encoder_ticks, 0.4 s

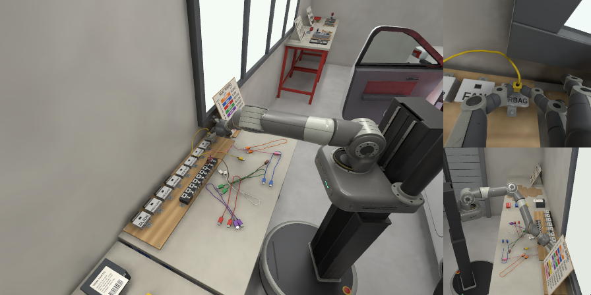R joints 8 83 -53 88 134 51 -43, 655 -522 78, 64 -42 -64, -39 -90 20, 12, tips 0 -19 176, 30 95 177, 0 16 178, -30 94 176. Torso joints 892. Base. Camera 528 639 951, 4 -76 -65, -100 -4 -1
2135,2994,1441,3049,3569,2632,1562,12,0,-19,176,30,95,177,0,16,178,-30,94,176,892,0,0,2048

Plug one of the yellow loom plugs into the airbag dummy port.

2140,3004,1445,3037,3573,2627,1563,0,0,3,165,30,95,176,0,-18,160,-30,95,176,892,0,0,2048
